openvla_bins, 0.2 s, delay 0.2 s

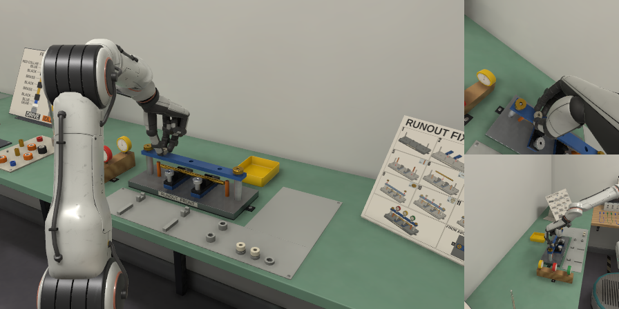R -209 -22 1343, -1 90 43, 50 -37 79, 12, tips 21 50 176, 34 84 178, 9 83 177, -14 61 80, -31 59 72. Base. Camera 651, 0 -91 -42

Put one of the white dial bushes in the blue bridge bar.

129 130 128 128 128 128 0 128 128 128 128 128 128 128 128 128 128 128 128 128 128 128 128 128 128
